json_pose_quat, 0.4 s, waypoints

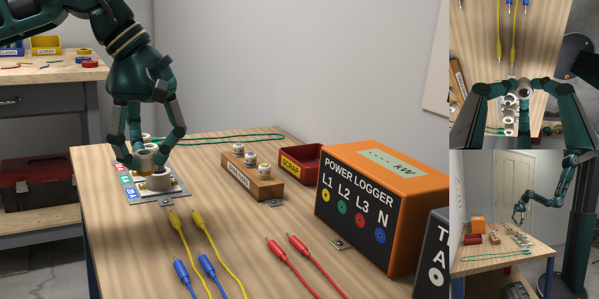R 497 32 101, 0 1 -100, -97 24 0, 28, tips 0 -22 152, 19 11 152, -19 11 152. Base. Camera 505 -589 347, 17 92 -36, 98 -17 3
{"arm": {"position": [0.497, 0.032, 0.101], "rotation": [0.003, -0.616, 0.787, 0.002], "gripper": 0.028, "thumb": [0.000, -0.022, 0.152], "index": [0.019, 0.011, 0.152], "middle": [-0.019, 0.011, 0.152]}, "base": [0.000, 0.000, 0.000]}

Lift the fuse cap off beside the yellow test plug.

{"arm": {"position": [0.492, 0.011, 0.038], "rotation": [0.002, -0.585, 0.811, 0.000], "gripper": 0.013, "thumb": [0.000, -0.009, 0.146], "index": [0.003, 0.002, 0.144], "middle": [-0.003, 0.002, 0.144]}}
